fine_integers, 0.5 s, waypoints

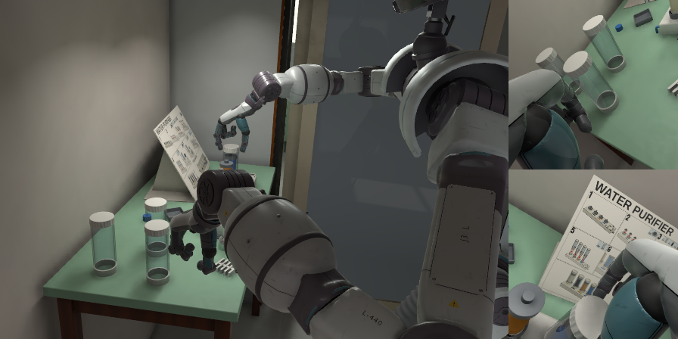R 634 -428 201, -2 0 -100, 100 -3 -2, 41, tips 21 16 153, 22 99 155, 9 55 80. L 562 251 134, 0 0 -100, -85 53 0, 18, tips 24 -31 133, 25 -86 136, 9 -54 93. Base. Camera 315 1028 663, 15 -93 -34, -98 -18 6
63392,-42781,20139,-22421,-21818,186,4083,2061,1583,15337,2196,9862,15450,892,5549,7990,56152,25065,13387,15205,-27483,35,1809,2394,-3133,13334,2547,-8565,13552,889,-5400,9289,0,0,0

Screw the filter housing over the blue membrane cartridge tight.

63481,-42865,20207,-13730,-28083,8,3918,2114,1744,15336,2173,9802,15453,892,5488,9207,56164,25054,13397,15208,-27486,9,1830,2436,-3122,13332,2523,-8507,13477,890,-5402,9302,-9,-6,0
